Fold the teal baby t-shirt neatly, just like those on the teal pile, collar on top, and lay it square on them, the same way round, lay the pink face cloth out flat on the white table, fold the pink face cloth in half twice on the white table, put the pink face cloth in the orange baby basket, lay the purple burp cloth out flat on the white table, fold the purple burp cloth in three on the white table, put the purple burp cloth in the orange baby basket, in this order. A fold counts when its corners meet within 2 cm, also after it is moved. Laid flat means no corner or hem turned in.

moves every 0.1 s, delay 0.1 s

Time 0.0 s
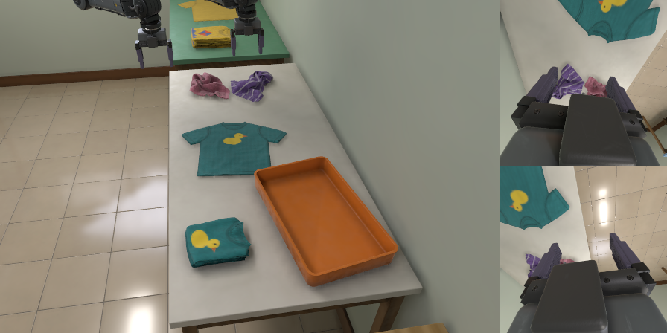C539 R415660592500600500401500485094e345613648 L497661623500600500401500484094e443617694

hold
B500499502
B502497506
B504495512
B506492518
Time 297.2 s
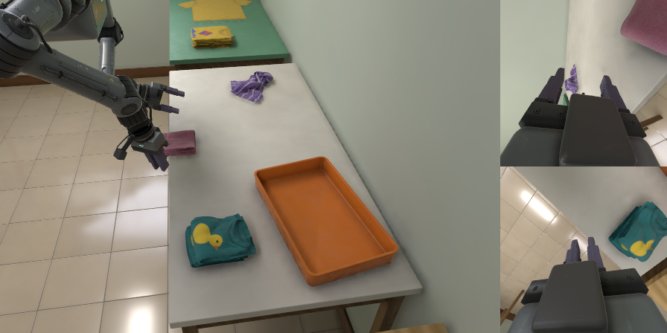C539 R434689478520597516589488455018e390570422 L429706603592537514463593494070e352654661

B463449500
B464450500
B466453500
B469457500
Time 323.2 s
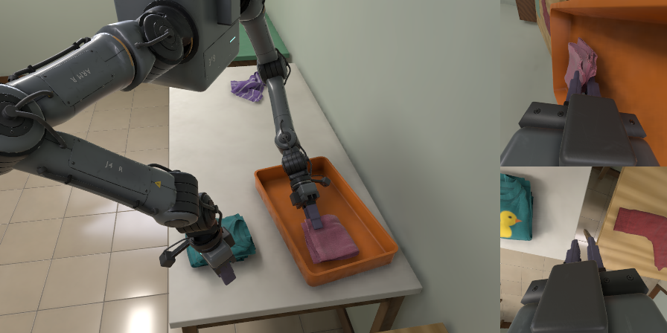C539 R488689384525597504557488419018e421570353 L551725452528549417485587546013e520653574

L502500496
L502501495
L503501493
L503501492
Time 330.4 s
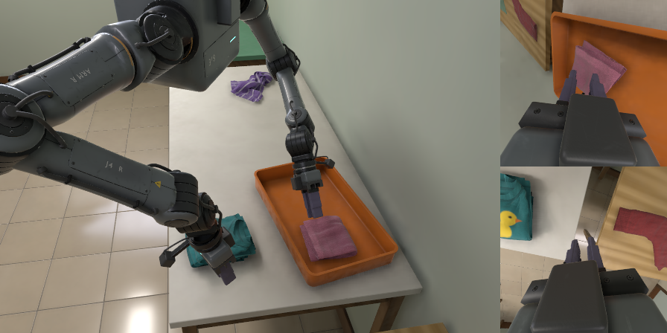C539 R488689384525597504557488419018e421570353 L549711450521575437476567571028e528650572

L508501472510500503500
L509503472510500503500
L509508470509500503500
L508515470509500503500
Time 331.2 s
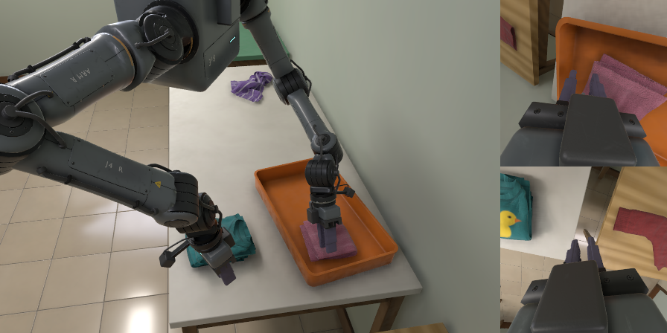C539 R488689384525597504557488419018e421570353 L555719428514590459472543586028e533650535

L500511501
L500508500
L500506500
L500505500
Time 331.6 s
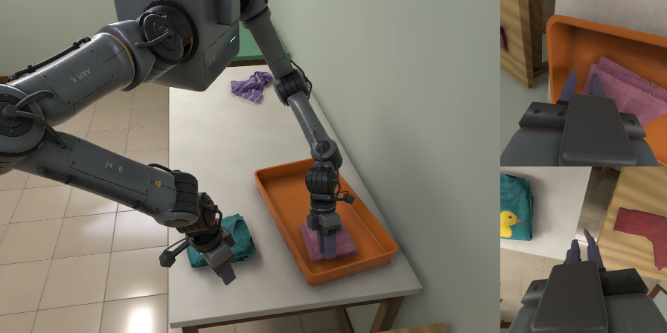C539 R488689384525597504557488419018e421570353 L555724427513591460472542586028e533650533

L500505500
L500504500
hold
L500501500
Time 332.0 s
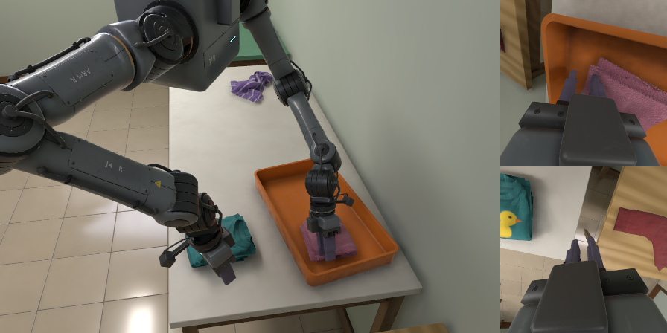C539 R488689384525597504557488419018e421570353 L555726427514591460472543586028e532650533

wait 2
L499500500
L498500500
L497501501
L496501501
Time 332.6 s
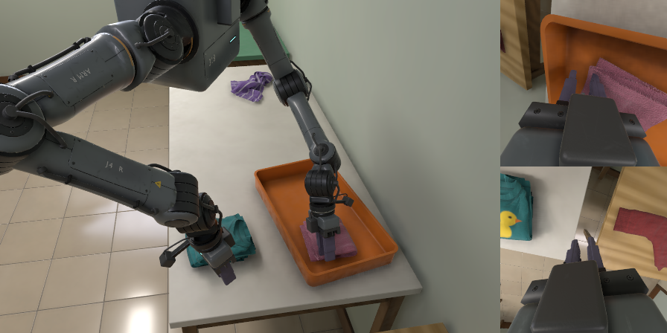C539 R488689384525597504557488419018e421570353 L555726427514590460472543586028e532650533

L495501501
L494501501
L494500502
L495500502
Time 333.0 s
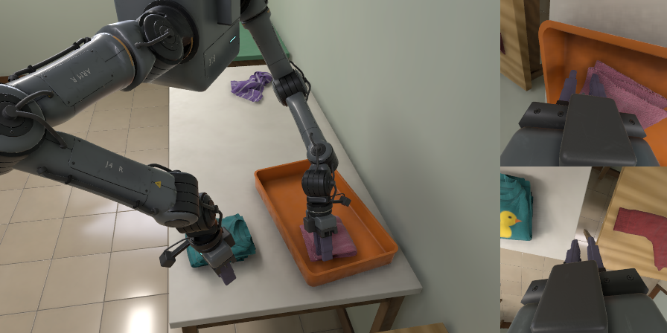C539 R488689384525597504557488419018e421570353 L553726428514590460472543586028e532650534

L496501501
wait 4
L499501500
hold
L499502500
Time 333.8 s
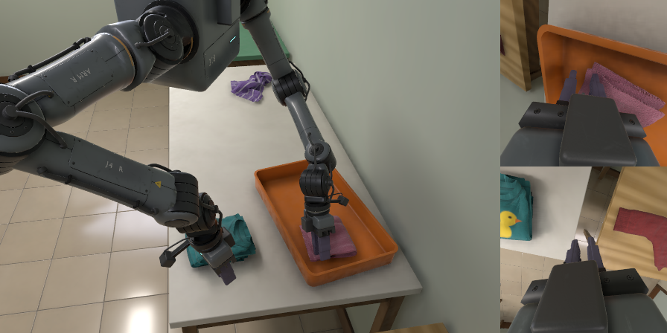C539 R488689384525597504557488419018e421570353 L552726428514590460472543586028e531651534

hold
L498501500
L496500500
L495501500
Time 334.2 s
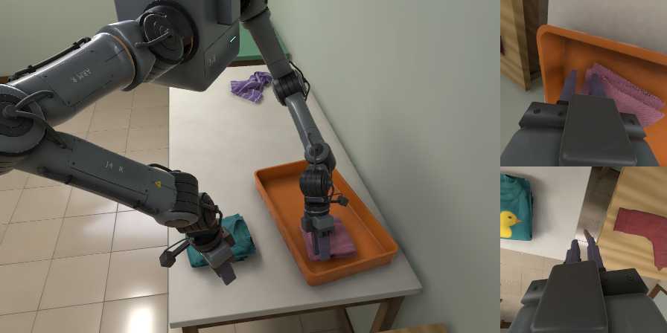C539 R488689384525597504557488419018e421570353 L552726428514590460472543586028e531651534

L495501501
L496501501
L497501500
hold
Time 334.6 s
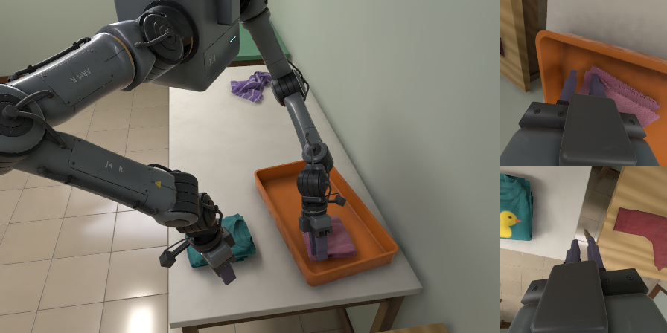C539 R488689384525597504557488419018e421570353 L550727428514590460472543586028e531651535

L498500500
hold
hold
L500501500
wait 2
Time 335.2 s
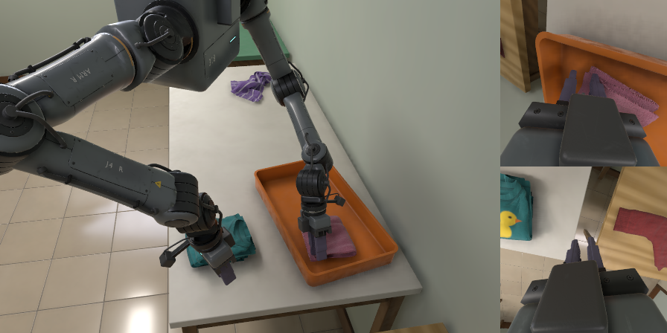C539 R488689384525597504557488419018e421570353 L549727428514590460472543586028e531651535

L500499500
L500498500
L500496500
L500494500
L500492500
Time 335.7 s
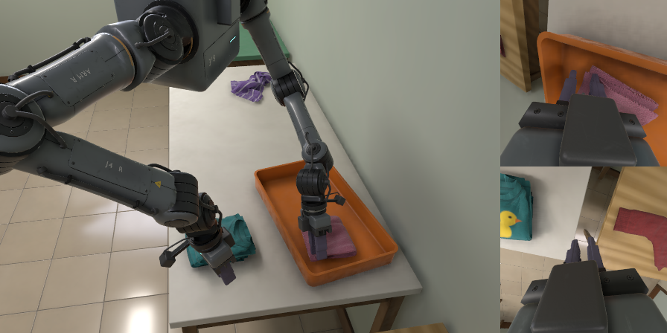C539 R488689384525597504557488419018e421570353 L549725428514591460472543586028e531651535

L500489500
L499485501501499500500
L498483503501497501500
L494481508501495501500
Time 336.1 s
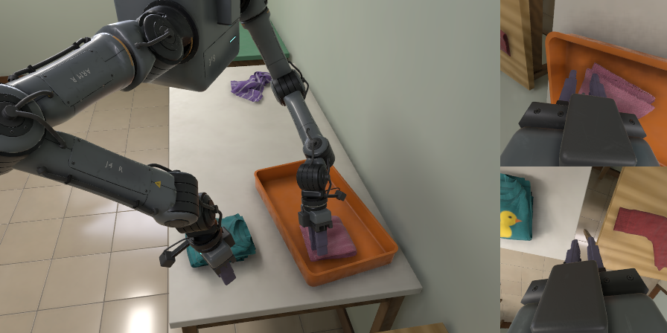C539 R488689384525597504557488419018e421570353 L549720429514591460471542586028e531651536

L490479515502493501500
L486478519502493501500
L484480521502494501500
L485482521502495500500
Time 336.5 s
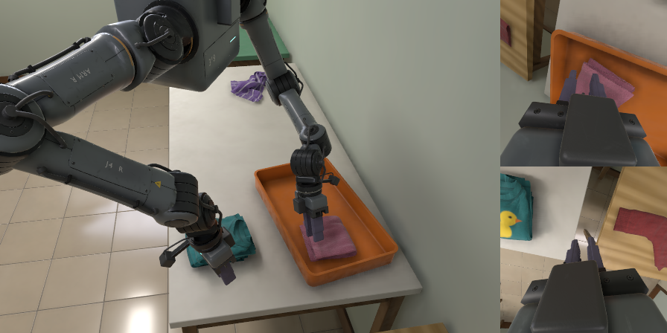C539 R488689384525597504557489419018e421570353 L545711434516592463463540584028e526654541

L487485518501496500500
L489488515501497501500
L491491512501498501500
L494494507
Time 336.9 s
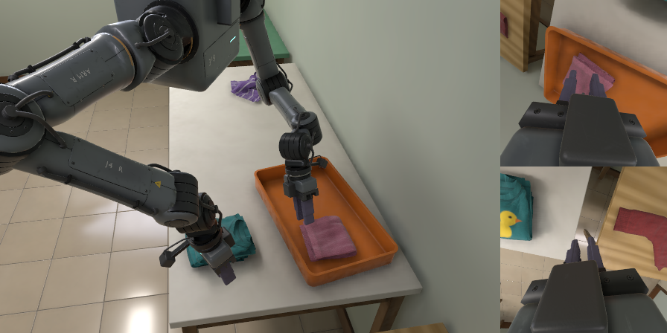C539 R488689384525597504557489419018e421570353 L539704443517592466457538582028e518658546

hold
hold
hold
hold
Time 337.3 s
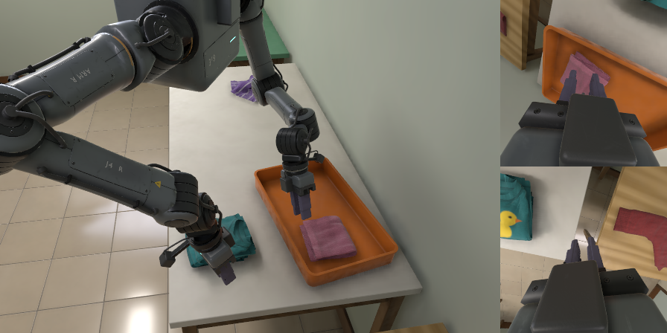C539 R488689384525597504557488419018e421570353 L538703445517593467456538582028e515658547

B499502502
B497507505
B494513509
B491520513
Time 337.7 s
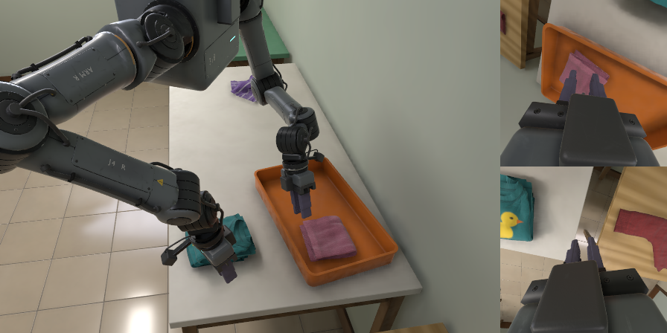C539 R489688386525597504558488419018e422570354 L538703447518593467455538581028e515658549

B489526518
B486531522
B484536526
B482541529
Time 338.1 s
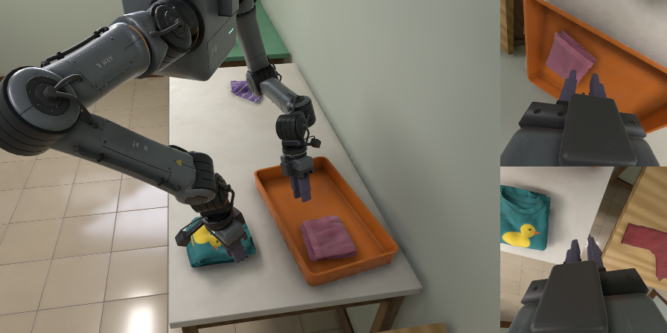C539 R494688401525597506563488423018e428570364 L540703465520593468451538578028e511658563

L500500501 B479546533
B477550536
B475554538
B474557540
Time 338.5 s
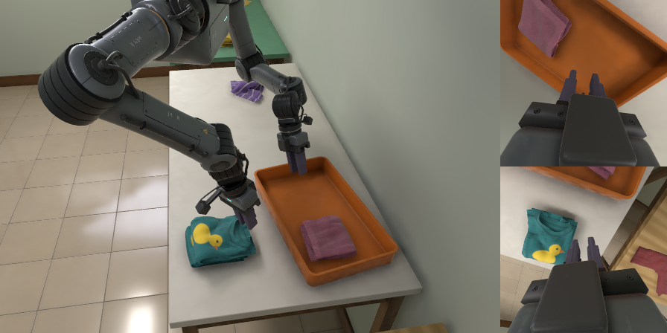C539 R501689428524597508570489430018e439570383 L539703496523593470443537573028e501658590

B472559542
B471561544
B471563545
B470564546
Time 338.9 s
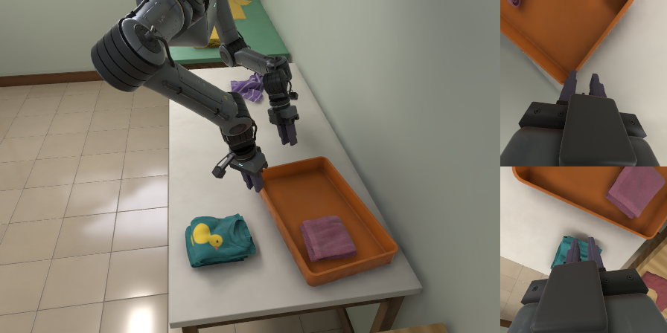C539 R505689463523597512579489440018e449570410 L534703536527593474434538565028e485658622

B470564546
B470564546
B470563546
B471562545
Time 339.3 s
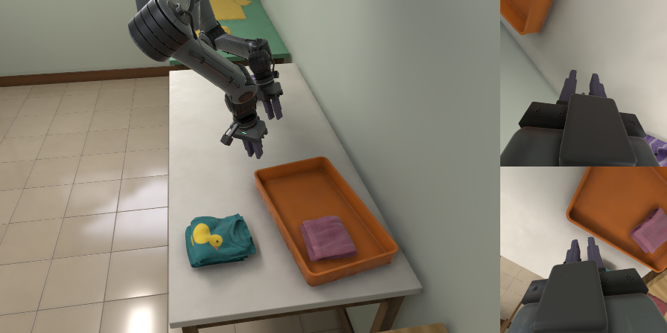C539 R505689501521597515587488452018e457570440 L523703577530593478425538555028e462658656

B472560543
B473557541
B475554539
B476551536
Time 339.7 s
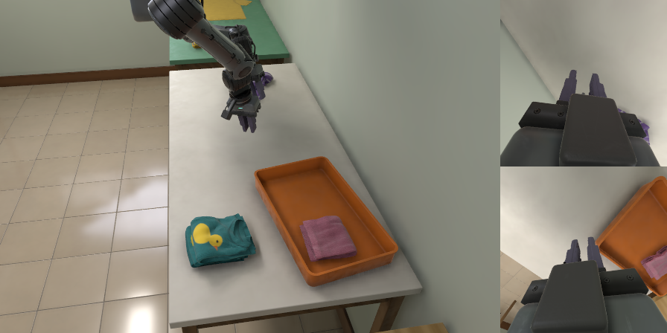C539 R500689535519597517592489464018e461570469 L508703613533593482418538544028e436658683

B478547533
B481543530
B484538527
B486533524
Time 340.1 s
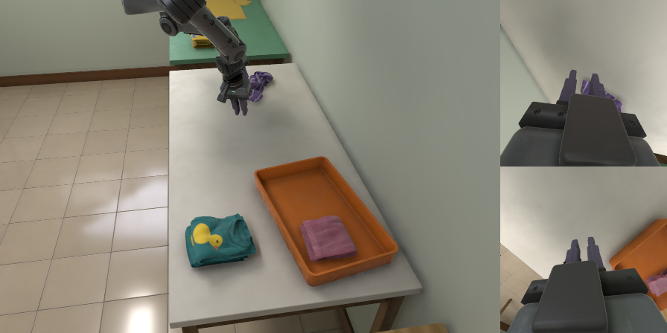C539 R493689561517597519596489473018e460570492 L493703639534593485414537536028e413658703

B488527520
B490521515
B493515510
B496509506
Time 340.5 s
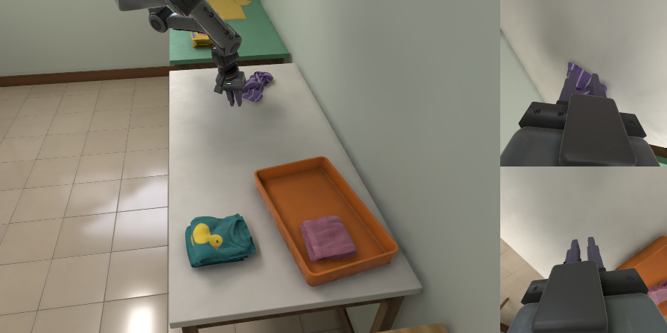C539 R488689575516597520597489478018e459570506 L484703653535593487413538531028e399658713

hold
hold
R501500499500500500512 L501500499500500500503
R501501503500498500500 L500500502
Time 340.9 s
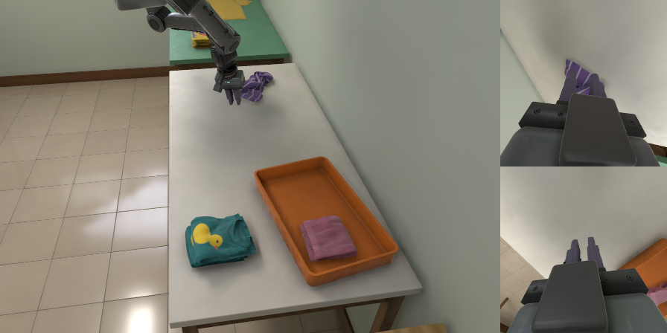C539 R487689576516597520597488479018e459570508 L483703654535593487412538530028e396658715

R501502507499496500500 L499501504
R502502507499495500500 L500501504500501501500
R502502507499495500500 L500501504
R502502507499495499500 L500501504501501501500
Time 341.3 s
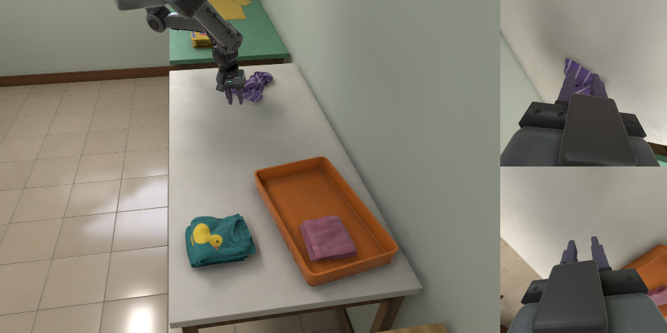C539 R488689579515597520598488485030e461572509 L483703656535593487412537531031e396658714

R502502509499494499500 L499501505
R502502510499494500500 L500501505501500502500
R503503510499493500500 L500502506
R504503511499492499500 L500502506500501501500
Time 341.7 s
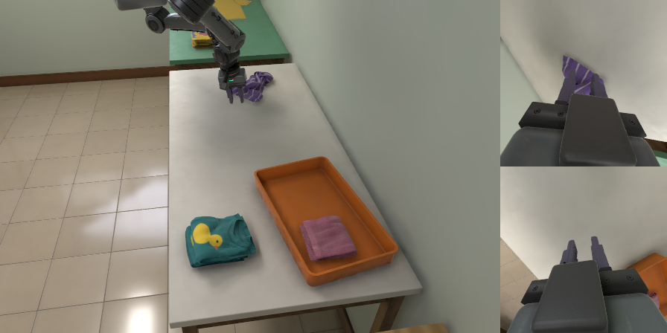C539 R489690583513597520599488494030e463576510 L482703658533594488412535532031e395659712

R503504513499492499500 L499502508501501502500
R503504514499491500500 L500502509501501502500
R504504514498489500500 L500502508501501502500
R504505516498489500500 L500501509501501502500
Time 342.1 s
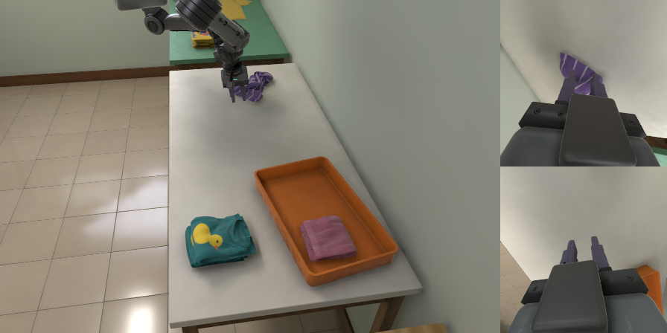C539 R490692588511597520599487508030e468582512 L482704662530595489412532534031e394659710

R504506518498488499500 L500502510501501502500
R505505519498487499500 L500503511501502502500
R505505520498486499500 L500503512501502502500
R505506521498486499500 L500503513502501503500
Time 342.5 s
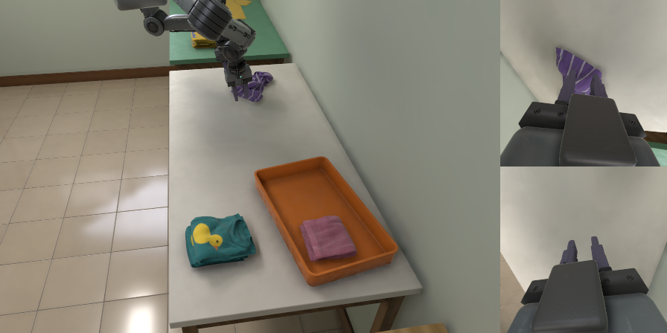C539 R492694597509598519595486528030e474590517 L482705666527596489411529536031e394660707

R506507522498485500500 L500503513502501503500
R506507523498484500500 L500502512501502503500
R506507523497484499500 L499503514501502503500
R506507524497483499500 L499504514502502503500e497501486
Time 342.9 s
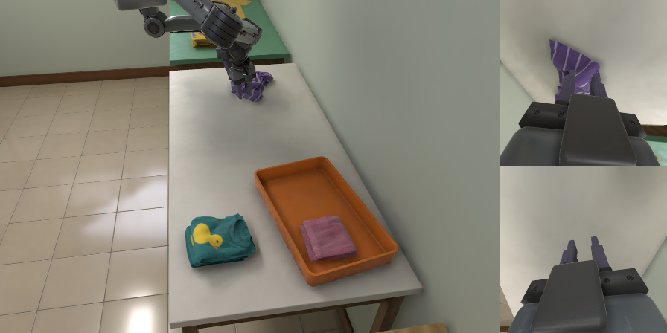C539 R495698606505598517586487550030e481599525 L482706672522597490411524539031e394660702

R506507525498483499500 L500503515502502503500e496501486
R507507525498483499500 L500503514502501503500e498500487
R507507524497483499500 L500503514502501503500e501499491
R506507525497483499500 L500503516502502503500e501499492
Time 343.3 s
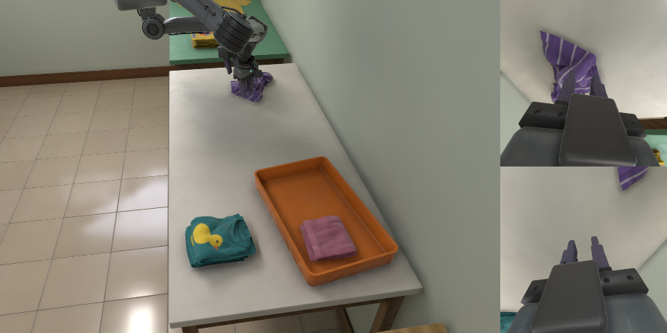C539 R498701617502599514570488571030e489607536 L482708678517598493411519542031e393660696

R506508525497483499500 L500503515501502503500e501499494
R506508524498483499500 L499503514501502503500
R507507523498483499500 L499503514502502503500
R507506522497484499500 L500503514502502503500
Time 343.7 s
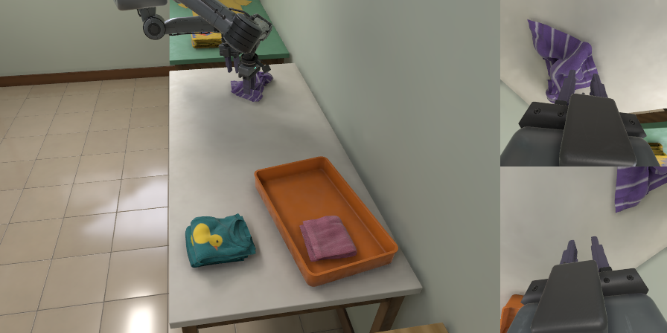C539 R501704629500599510545491589030e496614552 L482710686512599494412513545031e395660692

R506506522498485499500e512503529 L500502514502501503500
R506506521498486499500e510502527 L500502513501501502500
R506506519498486499500 L500503511501501502500
R504506519498487499500 L500502511501501502500
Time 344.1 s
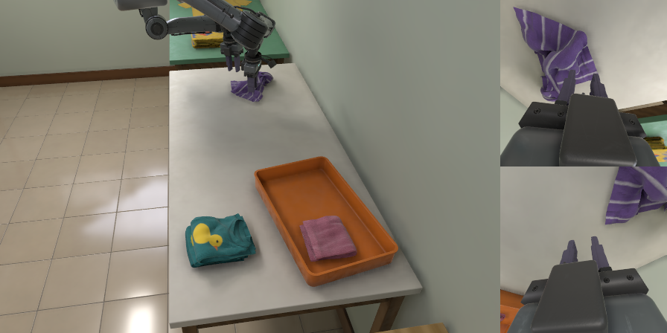C539 R504707638499600507527493596030e500615562 L482711691509600496412509547031e397659692

R504505518498488499500 L500502511501502502500e500500501
R505504516498489499500 L500502509501502502500
R504504515499489500500 L499502509502501502500
R504504514499490500500 L500501508501501502500
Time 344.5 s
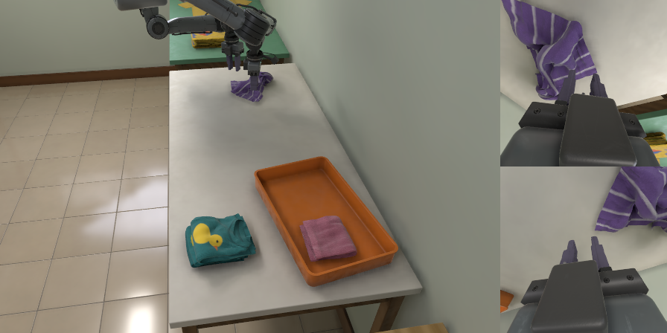C539 R505709645499600504508496600030e502616572 L482712695505600497413506549031e398659692

R504504512499491499500 L500501508501501502500
R503503511499492499500 L500501507
R503503510499493500500 L500502507501500501500
R503503510499494500500 L500502506501501501500
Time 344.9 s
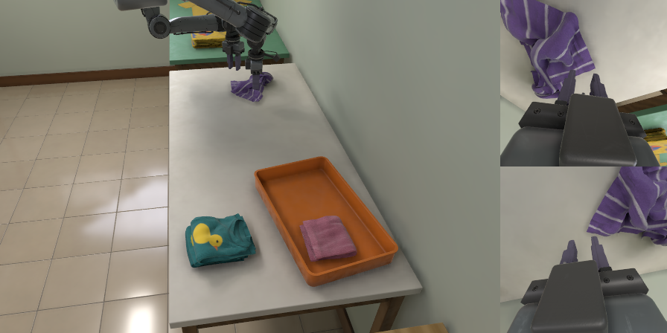C539 R507711651499600502495498600030e503617580 L482712699503600499414503550031e399659693

R503502509499494499500 L500501505500501501500
R502502508499495499500 L499501504500500501500
R502502507499495500500 L500501503500500501500
R502502506499495500500 L500500504501501501500
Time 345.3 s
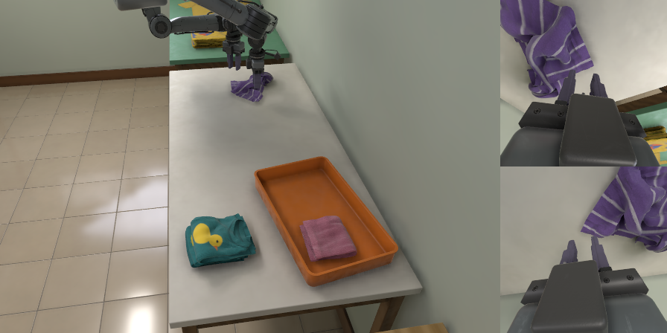C539 R508712654500600501486499599030e503617585 L481713701501600499414501551031e400659694

R502502506500496500500 L501500504
R501501503500498500500
hold
R500500500
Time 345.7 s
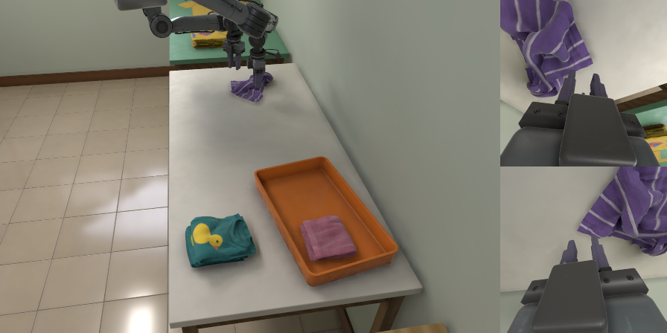C539 R509712656500600500481500598030e503617589 L482713702500600500414500552031e401658694

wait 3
L499500500
R499500501 L499500501
hold
hold
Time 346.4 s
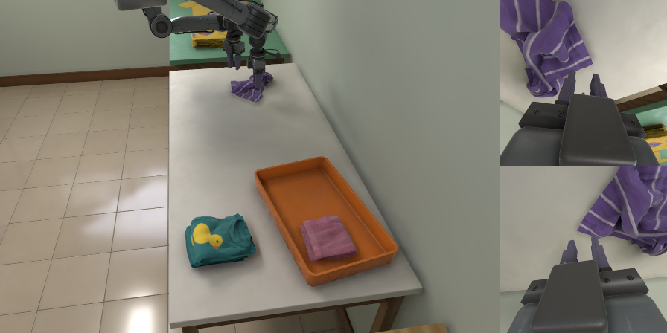C539 R509712657500600500481500598030e503617589 L481713702500600500414500552031e400659694

hold
R500505500500499500500 L501504499
R500510501 L501509499500501500500
R499513502500499500500 L500513499500502500500
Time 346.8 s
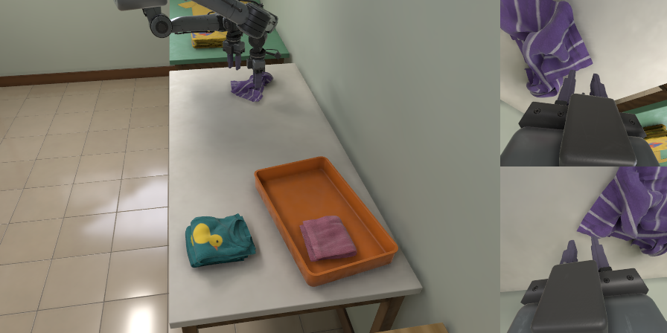C539 R509713657500600500481500598030e503617589 L482714702501600500414500552031e400659695

R499515503 L500515499500503500500
R500519503500499500500 L500518498500503500500
R500521503500498500500 L501520498500504500500
R499522503500497500500 L501521499500504500500
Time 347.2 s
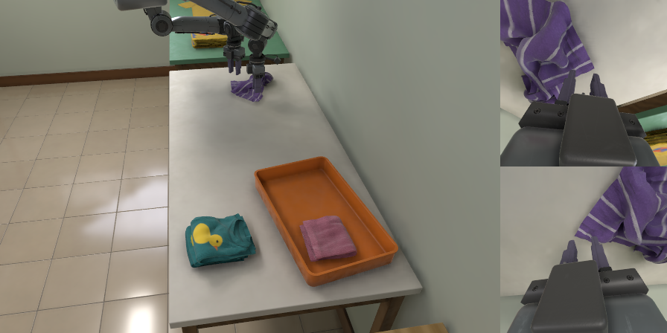C539 R508720658500600500479500598030e501620592 L482720701500600500416500555031e400659703

R499521502 L500520499499504500500
R500517502500499499500 L500517499499504500500
R500514500500499499500 L500514499
R500511500 L500511500500501500500
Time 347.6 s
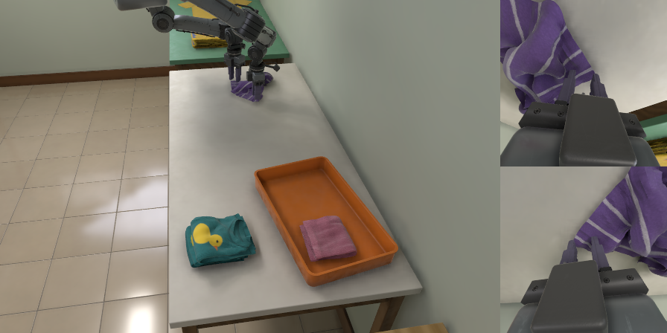C539 R508729659500600499476501597030e499624596 L482729701500600500420500560031e402657712

R500508500 L500508500
R501505500 L500505500500501499500
R500503500 L500504500
R499503500
